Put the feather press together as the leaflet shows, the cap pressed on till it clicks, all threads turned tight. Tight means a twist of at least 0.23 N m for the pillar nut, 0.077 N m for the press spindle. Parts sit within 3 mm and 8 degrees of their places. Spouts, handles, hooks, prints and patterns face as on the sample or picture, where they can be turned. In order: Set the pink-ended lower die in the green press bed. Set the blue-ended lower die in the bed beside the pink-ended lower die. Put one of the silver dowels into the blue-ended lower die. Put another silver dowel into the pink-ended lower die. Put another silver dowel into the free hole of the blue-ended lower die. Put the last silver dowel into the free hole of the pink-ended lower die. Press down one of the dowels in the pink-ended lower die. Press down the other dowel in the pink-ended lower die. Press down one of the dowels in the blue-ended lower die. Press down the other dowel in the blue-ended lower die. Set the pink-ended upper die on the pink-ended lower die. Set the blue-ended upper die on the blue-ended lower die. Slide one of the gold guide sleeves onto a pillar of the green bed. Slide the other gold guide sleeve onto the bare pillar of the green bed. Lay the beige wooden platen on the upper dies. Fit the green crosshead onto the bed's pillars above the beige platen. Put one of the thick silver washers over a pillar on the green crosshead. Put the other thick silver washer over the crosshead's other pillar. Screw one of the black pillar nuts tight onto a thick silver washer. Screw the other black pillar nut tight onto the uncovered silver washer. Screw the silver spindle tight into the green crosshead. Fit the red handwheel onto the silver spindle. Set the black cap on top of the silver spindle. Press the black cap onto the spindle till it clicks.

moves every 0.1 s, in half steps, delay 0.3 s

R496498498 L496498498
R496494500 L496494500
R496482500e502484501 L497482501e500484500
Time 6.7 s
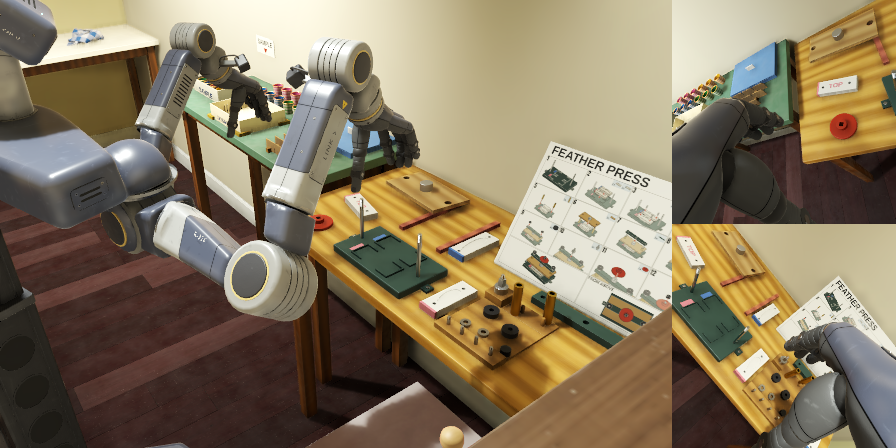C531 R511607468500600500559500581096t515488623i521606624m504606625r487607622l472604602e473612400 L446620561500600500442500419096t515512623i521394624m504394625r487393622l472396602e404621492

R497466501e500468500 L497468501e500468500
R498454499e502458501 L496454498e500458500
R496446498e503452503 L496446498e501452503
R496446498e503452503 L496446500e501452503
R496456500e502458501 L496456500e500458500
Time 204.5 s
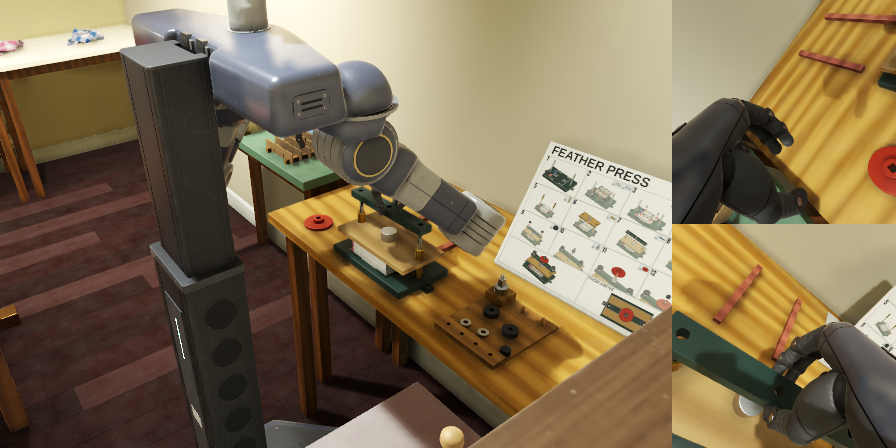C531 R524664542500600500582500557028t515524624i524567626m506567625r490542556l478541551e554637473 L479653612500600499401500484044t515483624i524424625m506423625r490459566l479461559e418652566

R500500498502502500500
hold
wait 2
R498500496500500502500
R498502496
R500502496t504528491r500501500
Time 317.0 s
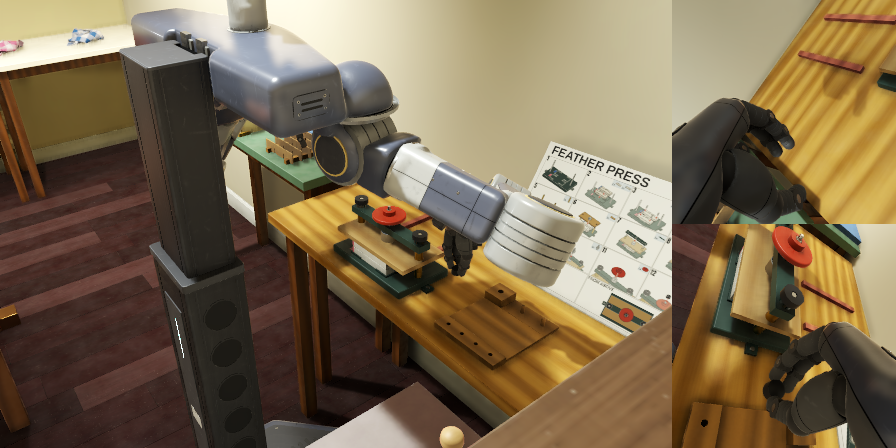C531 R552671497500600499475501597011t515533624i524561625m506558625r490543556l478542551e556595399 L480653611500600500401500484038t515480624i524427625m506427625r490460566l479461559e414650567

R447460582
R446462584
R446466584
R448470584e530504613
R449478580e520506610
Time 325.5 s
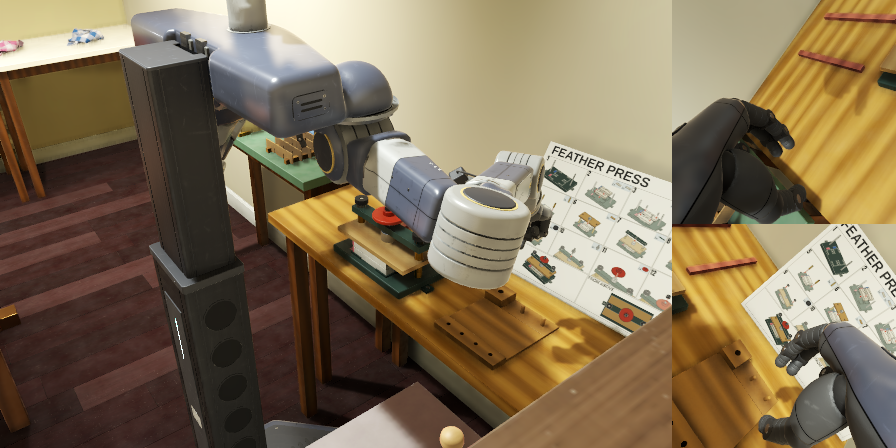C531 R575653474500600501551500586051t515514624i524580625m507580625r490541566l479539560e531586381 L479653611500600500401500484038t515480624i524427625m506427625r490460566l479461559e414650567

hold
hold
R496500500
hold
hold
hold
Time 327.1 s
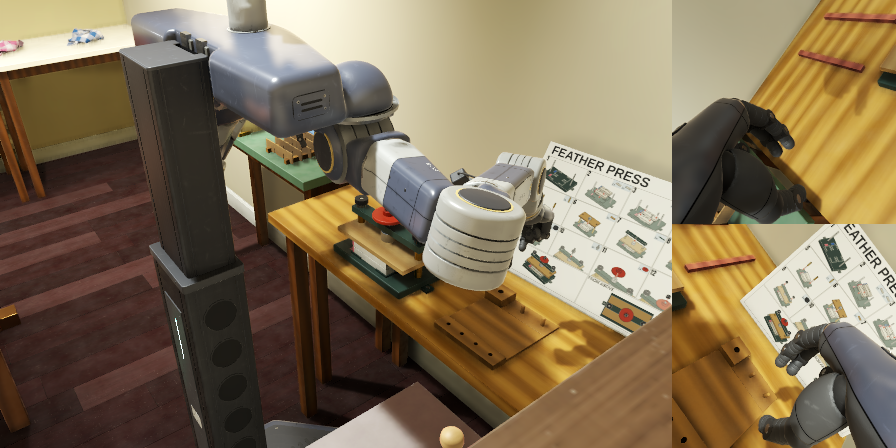C531 R575653474500600500551500586051t515514624i524580625m507580625r490541566l479539560e531586381 L479653611500600500401500484038t515480624i524427625m506427625r490460566l479461559e414650567

done
